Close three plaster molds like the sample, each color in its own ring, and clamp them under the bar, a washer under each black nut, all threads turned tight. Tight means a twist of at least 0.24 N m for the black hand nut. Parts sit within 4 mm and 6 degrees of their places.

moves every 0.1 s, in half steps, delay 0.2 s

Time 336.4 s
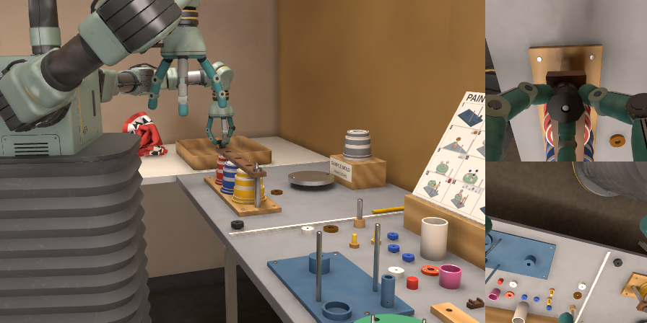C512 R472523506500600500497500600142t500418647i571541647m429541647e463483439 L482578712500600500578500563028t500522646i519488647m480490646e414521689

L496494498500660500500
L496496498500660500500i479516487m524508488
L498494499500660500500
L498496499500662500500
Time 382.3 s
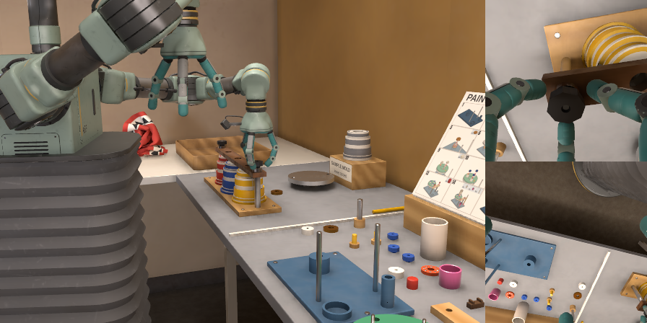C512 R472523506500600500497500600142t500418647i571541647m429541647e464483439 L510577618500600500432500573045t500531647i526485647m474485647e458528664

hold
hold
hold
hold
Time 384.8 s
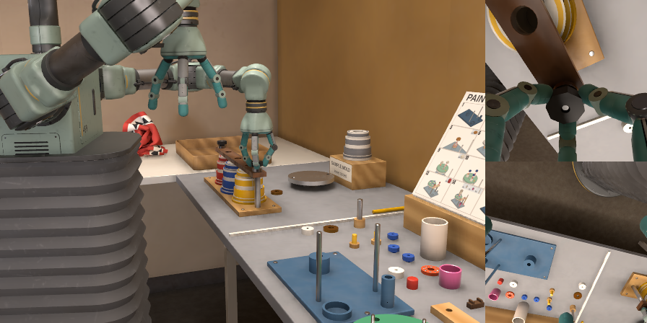C512 R472523506500600500497500600142t500418647i571541647m429541647e464483439 L510578618500600500597500526028t500522646i519488646m481491646e458516665

L496496503500652500500
L497496501500652500500
L497496501500652500500i480514488m524507488
L499496502500654500500
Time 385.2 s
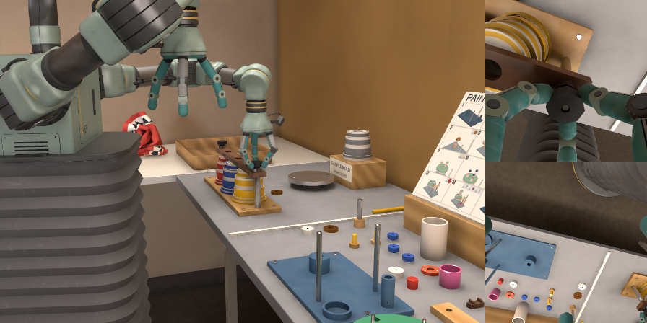C512 R472523506500600500497500600142t500418647i571541647m429541647e464483439 L510578618500600500587500451028t500522646i519488646m481491646e458512665

L499496502500654500500
L499496502500654500500
L499496502500652500500
L499496502500652500500
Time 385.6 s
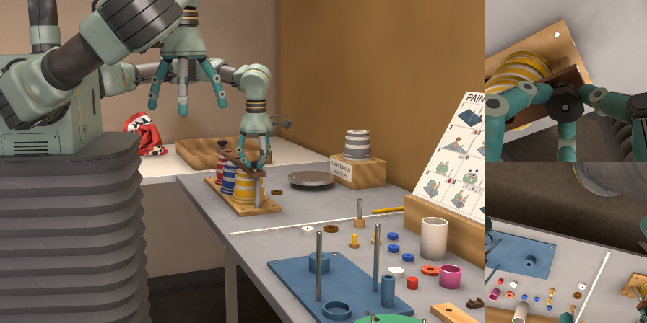C512 R472523506500600500497500600142t500418647i571541647m429541647e464483439 L510578618499600500527500404028t500522646i520489646m482490646e458509665

L500496500500652500500
L500496500500654500500
L500496500500654500500
L498496499500654500500
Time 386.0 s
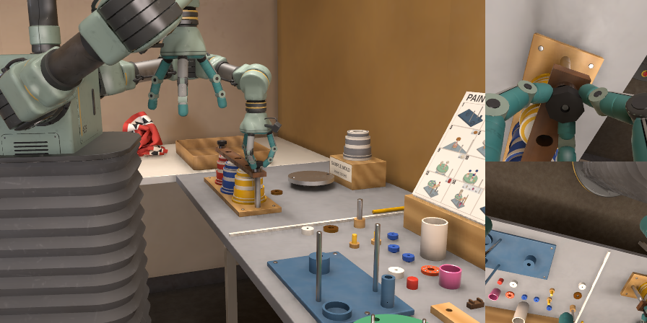C512 R472523506500600500497500600142t500418647i571541647m429541647e464483439 L510578618499600500452500412028t500522646i520489646m482490646e458506664

L498496499500646500500
L498496499500610500500
Lm523506488
hold
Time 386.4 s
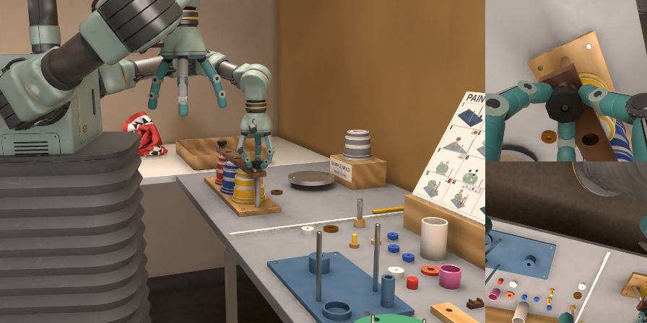C512 R472523506500600500497500600142t500418647i571541647m429541647e464483439 L510578618500600500404500471028t500522646i520489646m482490646e458503663

hold
L497496496500504500500
hold
hold
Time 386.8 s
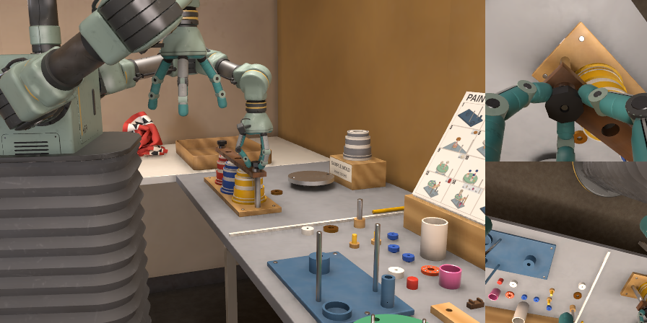C512 R472523506500600500497500600142t500418647i571541647m429541647e464483439 L510578618500600500400500499028t500522646i521489646m482489646e458502663

L497494496500498500500t500488495i483510492m517507492
L497494496500494500500t500496499i494504498m506502498
L497496496500482500500t500501500i501500500m499500500
L499496497500468500500t500502500i502499500m499499500
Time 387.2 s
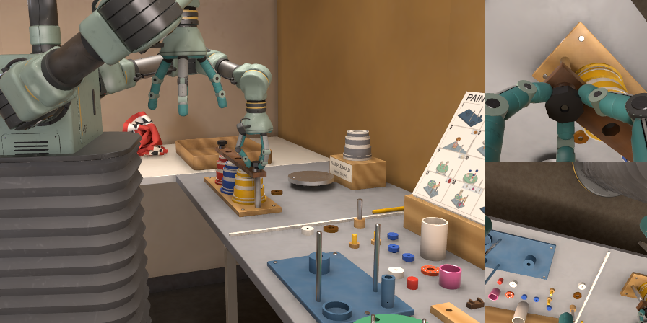C512 R472523506500600500497500600142t500418647i571541647m429541647e464483439 L510578618500600500400500500028t500522646i521489646m482489646e458502663

L499496497500440500500t500503499i503498499m498498499
L498496499501414498500t500503499i503498499m497498499
L498498499501388498500t500506500i504497500m493496500
L496498500501368498500m495497500
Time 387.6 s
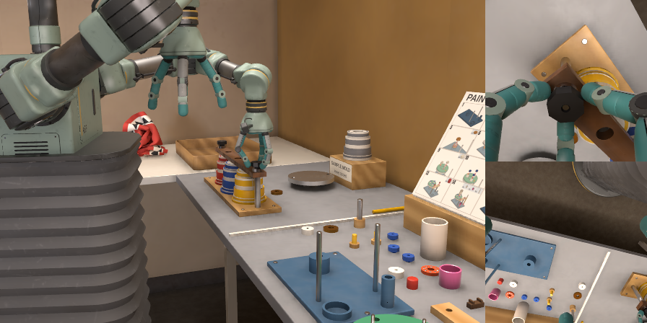C512 R472523506500600500497500600142t500418647i571541647m429541647e464483439 L510578618500600500402500482035t500526646i523487646m479487646e458502663

L496498500500358500500t500503501
L497498501500352500500m499500500
L497498501500350500500
L498496499501348498500
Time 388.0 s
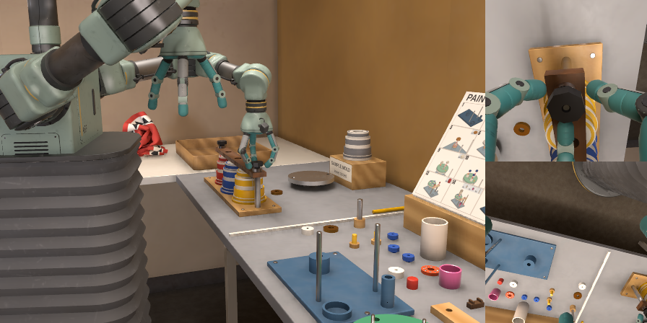C512 R472523506500600500497500600142t500418647i571541647m429541647e464483439 L510578618500600500432500426045t500531647i526485646m474484646e458504664

L498498499501348498500
L496498498501348498500
L496498498500348500500
L496498498498348499500
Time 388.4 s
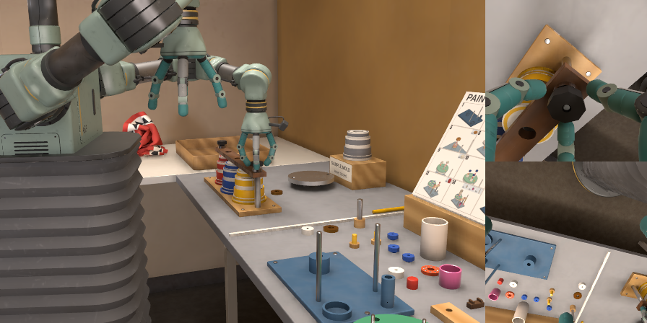C512 R472523506500600500497500600142t500418647i571541647m429541647e464483439 L510578618500600501503501400045t500531647i526485646m474485646e458507664

L498496499498348499500
L498498499501348498500
L497496501500348500500
L497498501500348500500
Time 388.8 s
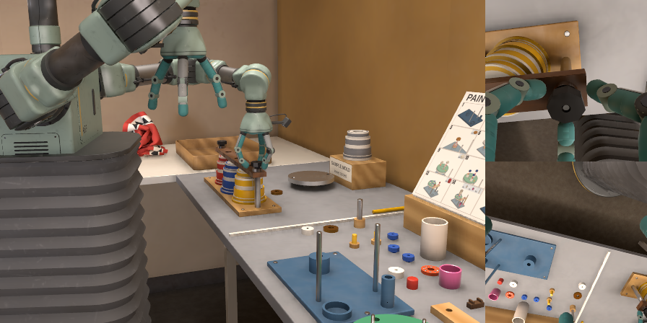C512 R472523506500600500497500600142t500418647i571541647m429541647e464483439 L510578618500600500572500431045t500531647i526485646m474485646e458511665

L498496499500348500500
L498498499500350500500
L498498499500350500500
L496498498500350500500
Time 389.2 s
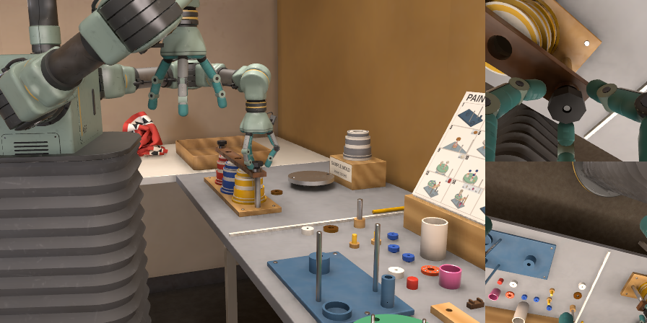C512 R472523506500600500497500600142t500418647i571541647m429541647e464483439 L510578618500600500600500501045t500531647i526485646m474485646e458515665

L498498499500348500500
L498496499500348500500
L498498499500348500500
L498496499500348500500
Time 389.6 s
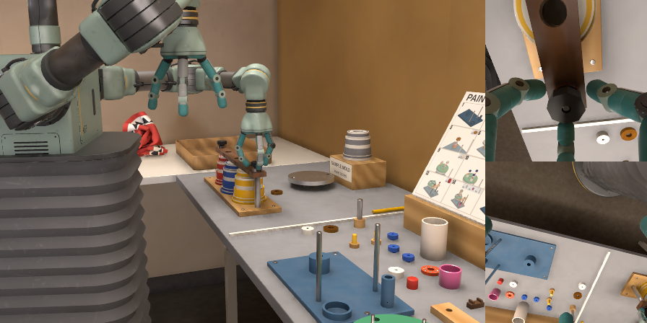C512 R472523506500600500497500600142t500418647i571541647m429541647e464483439 L510578618500600500571500570045t500531647i526485646m474485646e458518666

L496498498502348501500
L496498498500348500500
L496498498500348500500
L497498501500348500500
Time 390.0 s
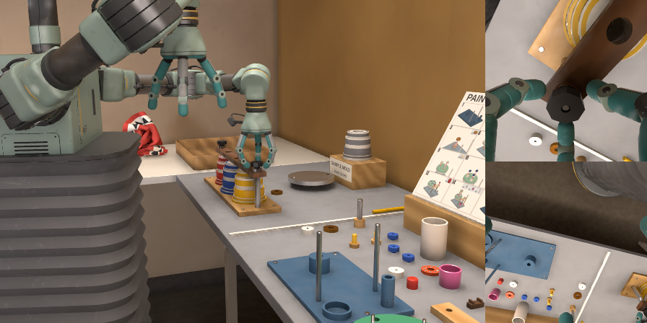C512 R472523506500600500497500600142t500418647i571541647m429541647e464483439 L510578618500600500502500600045t500531647i526485646m474485646e458523665

L497496501500350500500
L498498499500356500500
L498498499500392500500
L498498499500434500500
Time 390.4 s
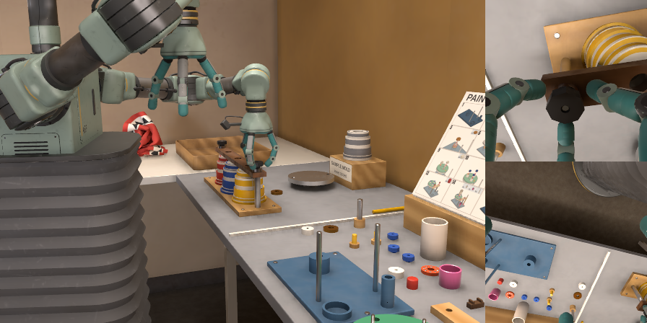C512 R472523506500600500497500600142t500418647i571541647m429541647e464483439 L510578618500600500432500573045t500531647i526485646m474485646e458527665

hold
hold
hold
hold
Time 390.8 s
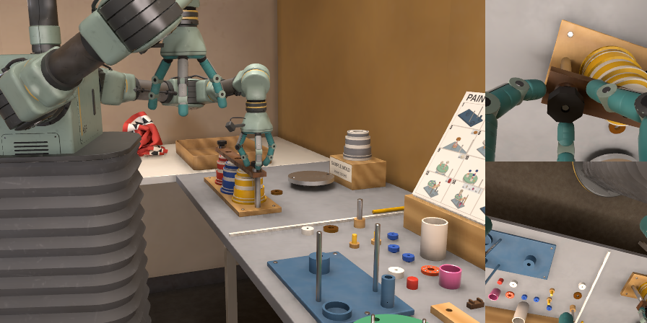C512 R472523506500600500497500600142t500418647i571541647m429541647e464483439 L510578618500600500410500543045t500531647i526485646m474485646e458530664

L498496499500502500500t500495500i497502500m503502500
L498496499500506500500i496502500m504502500
L498496499500516500500t500494500i496502500m504502500
L496498498501528498500t500494500i496502500m504502500
L496498498501552498500t500495500i496502500m504502500
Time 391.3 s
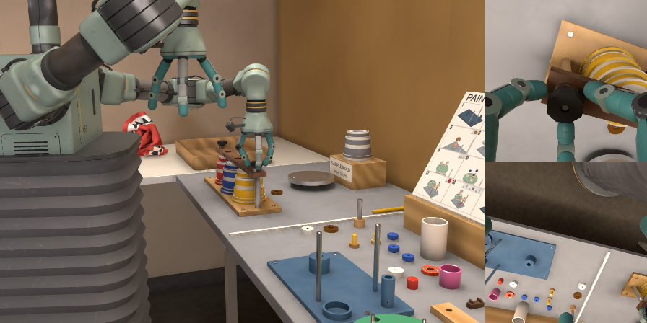C512 R472523506500600500497500600142t500418647i571541647m429541647e464483439 L510578618500600500410500543039t500527647i524486646m476486646e458530664

L498498499500578500500t500499500i496502500m504503500
L498498499500606500500i496503500m500501500
L500498500500628500500t500492497i493504497m508504497
L498498499500642500500t500485493i486509492m516508492
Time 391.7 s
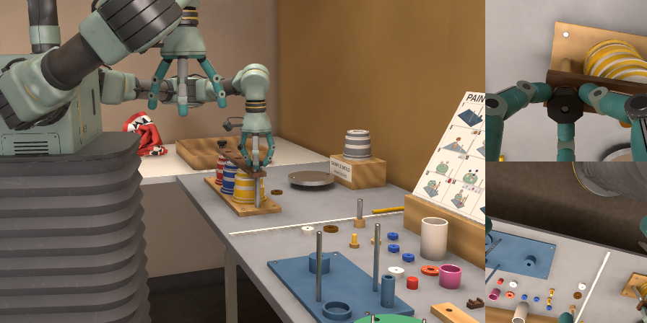C512 R472523506500600500497500600142t500418647i571541647m429541647e464483439 L510578618500600500421500561032t500523647i521488647m479488647e458529664

L498498499500650500500
L498496499500652500500t500485494i486509493m517508492
L498496499500652500500m516508492
L499496497500652500500t500487495i487508494m515508493
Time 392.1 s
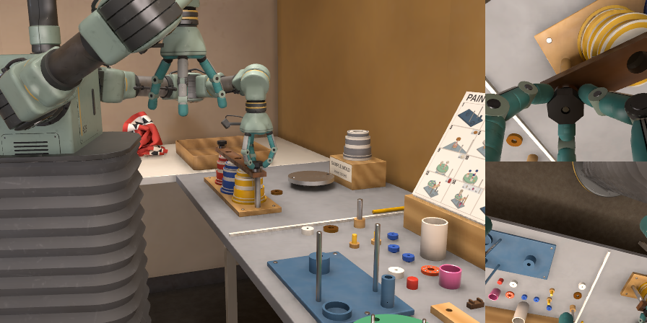C512 R472523506500600500497500600142t500418647i571541647m429541647e464483439 L510578618500600500476500597029t500522646i519489646m480489646e458525665

L497496496500652500500
L496496498500654500500t500486494i485508492m516509492
L496496498500654500500t500484493i483510491m518510491
L496496498500654500500t500482492i481511490m520511489
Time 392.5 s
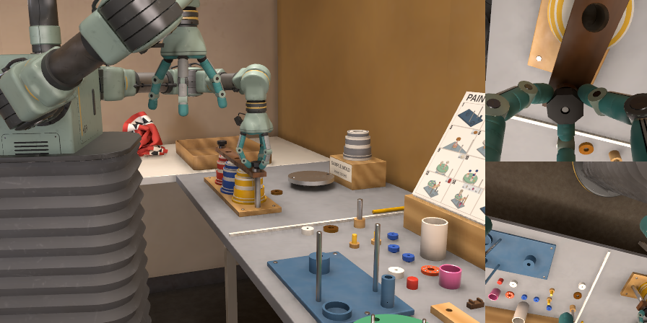C512 R472523506500600500497500600142t500418647i571541647m429541647e464483439 L510578618500600500551500586029t500522647i520489646m480489646e458520665

L496496498500652500500t500482491i481511489m521512488
L496496498500652500500
L495496497500652500500
L495496497500654500500
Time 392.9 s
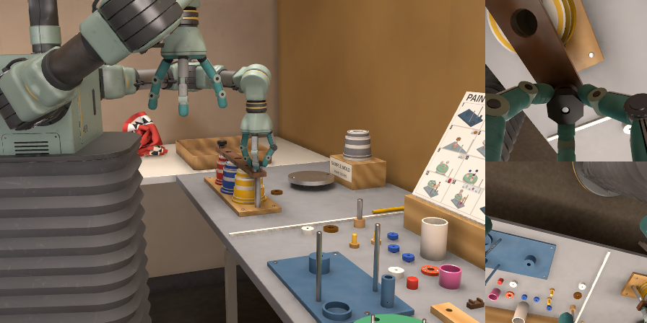C512 R472523506500600500497500600142t500418647i571541647m429541647e464483439 L510578618500600500597500526028t500521647i519489646m480489646e458516665

L494496499500654500500
L496496500502654501500
L496496500502652501500
L496496500502652501500
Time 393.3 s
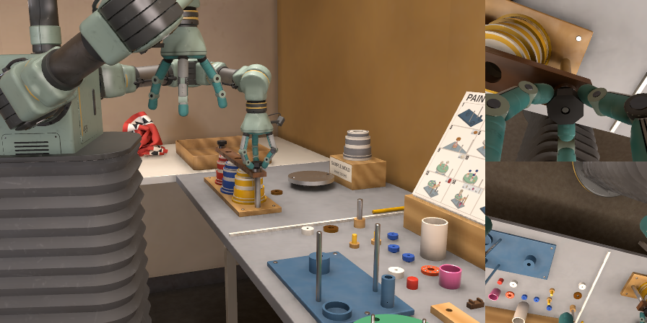C512 R472523506500600500497500600142t500418647i571541647m429541647e464483439 L510578618500600500587500450028t500521646i519489646m480489646e458512665

L496496500500652500500
L496496500500652500500
L495496502500652500500
L496496503502652501500
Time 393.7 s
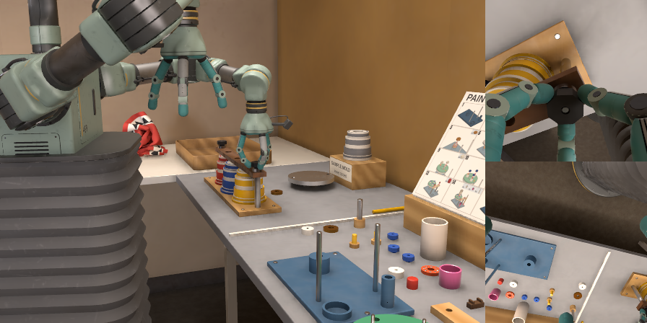C512 R472523506500600500497500600142t500418647i571541647m429541647e464483439 L510578618500600500527500404028t500521646i519489646m480489646e458509665

L496496503502654501500
L497496501502654501500
L496496503500654500500
L499496502500652500500
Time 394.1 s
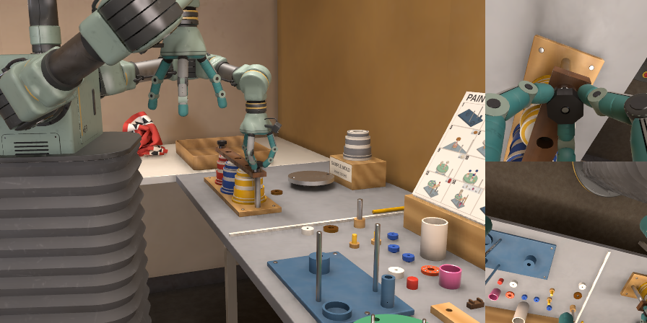C512 R472523506500600500497500600142t500418647i571541647m429541647e464483439 L510578617500600500452500412028t500521646i519489646m480489646e458506664

L499496502500646500500
L499496502500610500500
hold
hold
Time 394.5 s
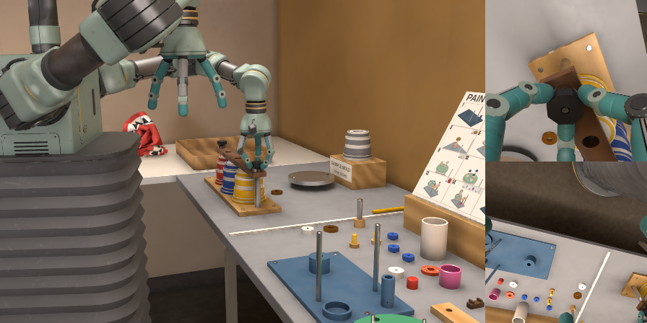C512 R472523506500600500497500600142t500418647i571541647m429541647e464483439 L510578618500600500404500471028t500521646i519489646m480489646e458503663

hold
hold
hold
Lt500487494i485508492m516510492
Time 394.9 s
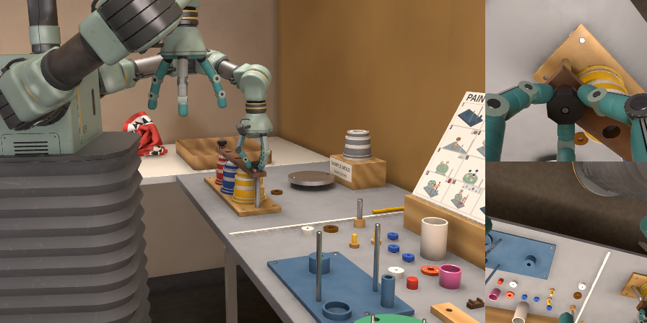C512 R472523506500600500497500600142t500418647i571541647m429541647e464483439 L510578618500600500400500500028t500521646i519489646m480489646e458502663

L499496502501494498500t500495498i495503498m506503498
L499496502501482498500t500501500i501500500m499500500
L499496502500466500500t500502500i501499500m498499500
L498496499500440500500t500502500i502498500m497498500
L498496499500414500500t500503500i502497500m496498500
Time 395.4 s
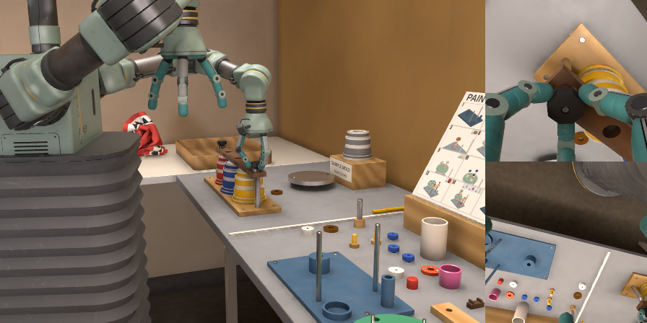C512 R472523506500600500497500600142t500418647i571541647m429541647e464483439 L510578618500600500400500499030t500523647i521489646m480488646e458502663

L498498499500388500500t500506500i505496500m496498500
L498498499500368500500i504497500m497498500
L496498500500356500500i502498500
L496498500500352500500m499499500
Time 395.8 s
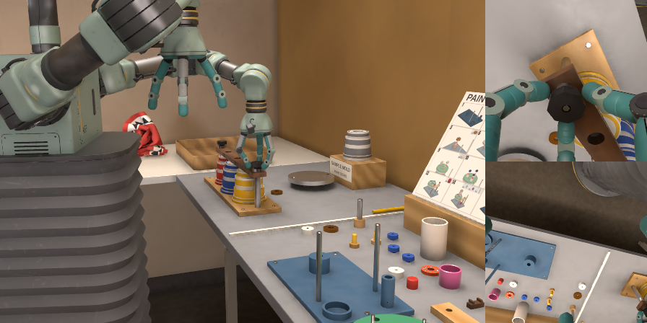C512 R472523506500600500497500600142t500418647i571541647m429541647e464483439 L510578618500600500407500463039t500527647i524487646m476486646e458503663

L496498500501350498500
L498496499501350498500
L498498499501348498500
L498496499500348500500
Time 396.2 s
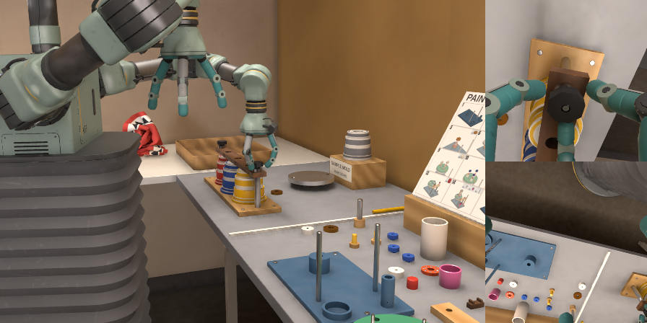C512 R472523506500600500497500600142t500418647i571541647m429541647e464483439 L510578618500600500456500410044t500530647i526485646m474485646e458506664

L498498499500348500500
L496498498500348500500
L498496499501348498500
L496498498500348500500
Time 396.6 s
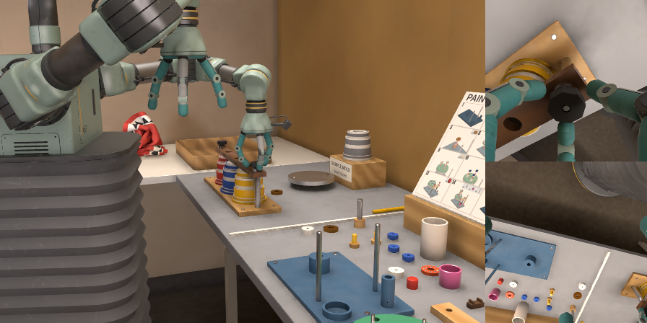C512 R472523506500600500497500600142t500418647i571541647m429541647e464483439 L510578618500600500531500405044t500530647i526485646m474485646e458509665

L498496499501348498500
L498498499500348500500
L497498501501348498500
L497498501500348500500
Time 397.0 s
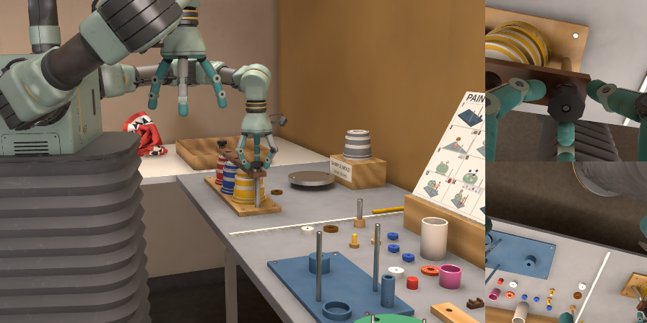C512 R472523506500600500497500600142t500418647i571541647m429541647e464483439 L510578618500600500589500454044t500530647i526485646m474485646e458513665

L497498501501350498500
L498498499500350500500
L498496499500350500500
L496496498500348500500
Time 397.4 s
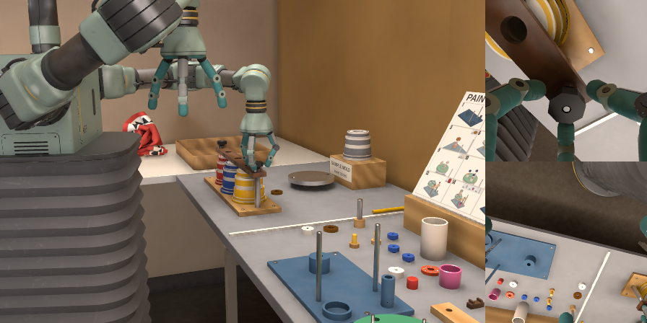C512 R472523506500600500497500600142t500418647i571541647m429541647e464483439 L510578618500600500596500529044t500530647i526485646m474485646e458516665

L496496498500348500500
L496498498501348498500
L498498499501348498500
L498498499501348498500
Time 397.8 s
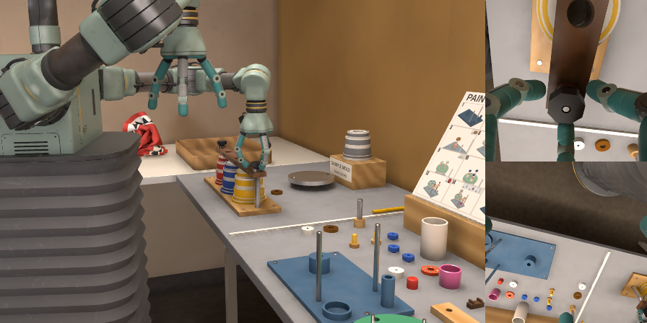C512 R472523506500600500497500600142t500418647i571541647m429541647e464483439 L510578618500600500549500587044t500530647i526485646m474485646e458520665

L498498499500348500500
L498498499500348500500
L498498499500348500500
L498498499500356500500
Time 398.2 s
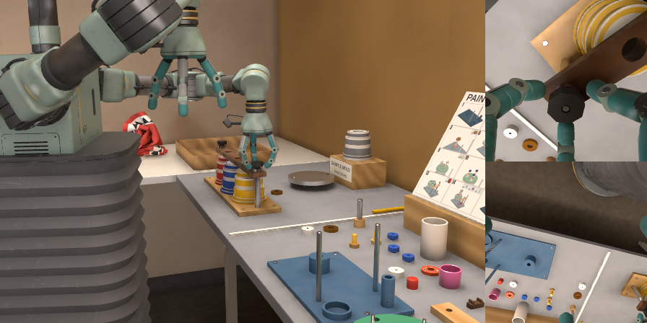C512 R472523506500600500497500600142t500418647i571541647m429541647e464483439 L510578618500600500474500596044t500530647i526485646m474485646e458525665

L498498499500392500500
hold
L496498498500470500500
hold
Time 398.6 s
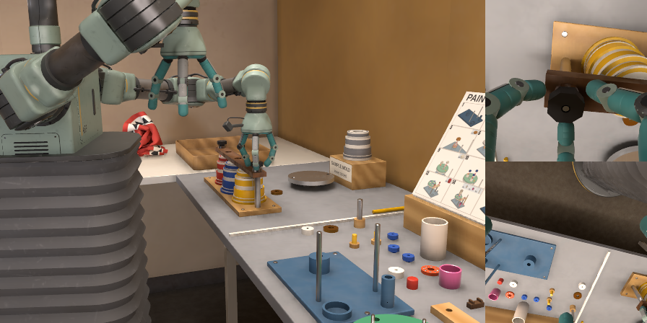C512 R472523506500600500497500600142t500418647i571541647m429541647e464483439 L510578618500600500416500554044t500530647i526485646m474485646e458530664

hold
hold
L497496501
Lt500495500i497502500m503502500
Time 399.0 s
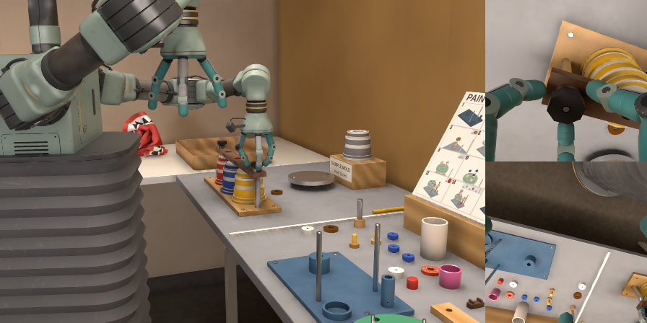C512 R472523506500600500497500600142t500418647i571541647m429541647e464483439 L510578618500600500409500542044t500530647i526485646m474485646e458530664

L497496501501502498500i496503500m504502500
L497498501501506498500t500495500m504502500
L498498499501516498500t500495500i496502500m504502500
L498498499500528500500t500495500i496502500m504502500
L498496499500554500500t500495500i496502500m504502500
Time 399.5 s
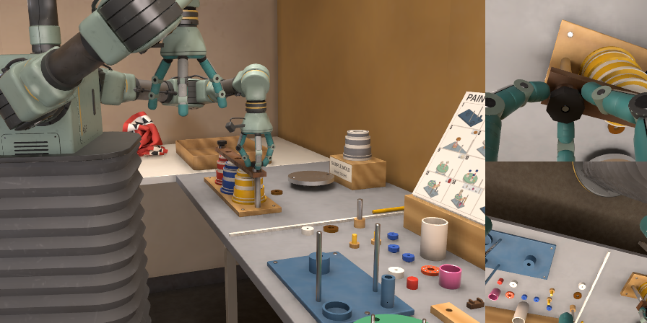C512 R472523506500600500497500600142t500418647i571541647m429541647e464483439 L510578618500600500410500543035t500525647i523487646m478487646e458530664

L498496499500578500500t500497499i497502499m504502499
L498498499500608500500t500490495i489508494m512507494
L498498499500628500500t500484492i481513489m519511489
L498498499500642500500t500483491i480514488m521512488
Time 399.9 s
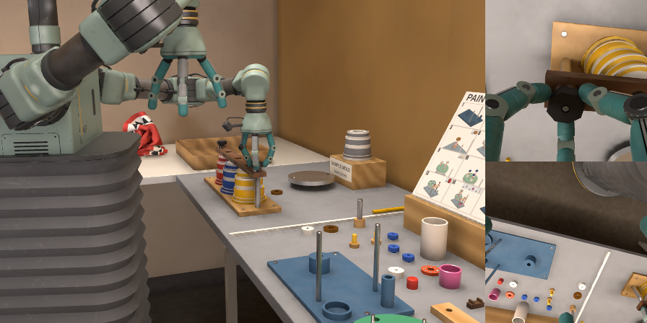C512 R472523506500600500497500600142t500418647i571541647m429541647e464483439 L510578618500600500425500566031t500522647i520487647m479488647e458529664

L498496499500648500500i481513489
L498496499500652500500
L498496499500652500500
L498496499500654500500
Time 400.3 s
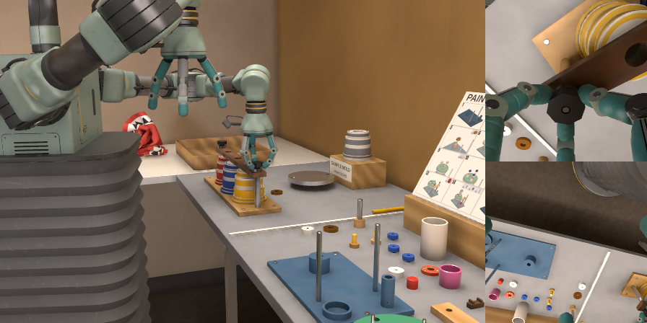C512 R472523506500600500497500600142t500418647i571541647m429541647e464483439 L510578618500600500485500599028t500521646i519488646m481488646e458525665

L498496499500654500500
L497496501500654500500
L497496501500652500500
L497496501500652500500
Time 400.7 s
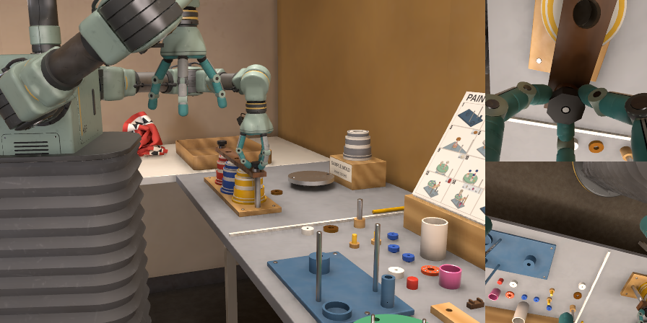C512 R472523506500600500497500600142t500418647i571541647m429541647e464483439 L510578618500600500559500580028t500521646i519488646m481488646e458520665

L496496498500652500500
L496496498500654500500i482514489
L496496498500654500500
L497496501500654500500
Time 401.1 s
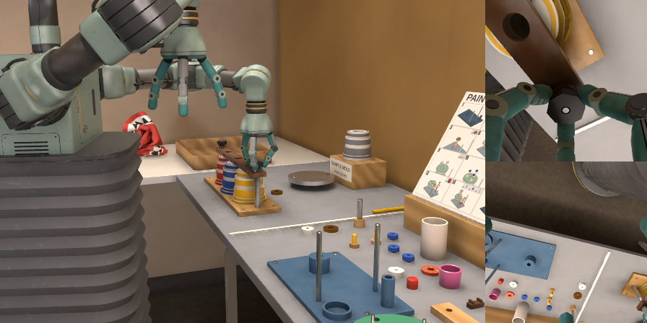C512 R472523506500600500497500600142t500418647i571541647m429541647e464483439 L510578618500600500599500516028t500521646i519488646m481488646e458516665

L497496501500652500500
L497496501500652500500
L497496501500652500500
L497496501500654500500
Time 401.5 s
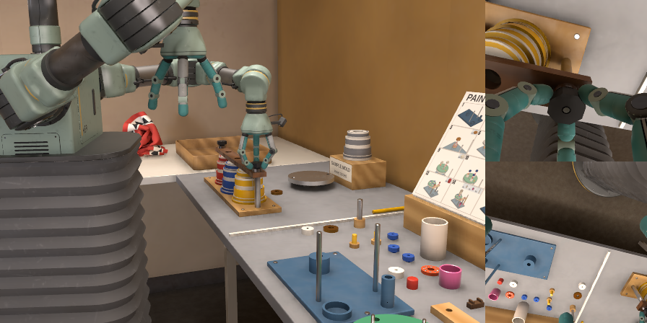C512 R472523506500600500497500600142t500418647i571541647m429541647e464483439 L510578618500600500581500442028t500522646i519488646m480489646e458512665

L496496498500654500500i483515489m520510489
L496496498500654500500
L496496498500650500500i485517490m522508489
L496496498500496500500
